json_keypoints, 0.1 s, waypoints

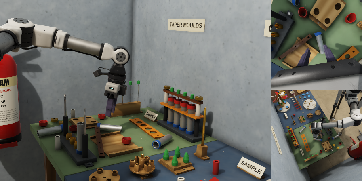R 761 -96 889, -6 16 -99, 95 31 0, 46. Base. Camera -181 -710 1237, 86 46 -23, 48 -88 3
{"arm": {"points": [768.0, -115.6, 1007.5, 730.1, -106.3, 889.4, 792.5, -85.9, 889.2]}, "base": [0.0, 0.0, 0.000]}

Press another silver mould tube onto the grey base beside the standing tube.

{"arm": {"points": [791.8, -131.7, 974.9, 746.2, -103.7, 862.6, 807.6, -80.5, 862.6]}, "base": [-0.6, -0.1, 0.000]}
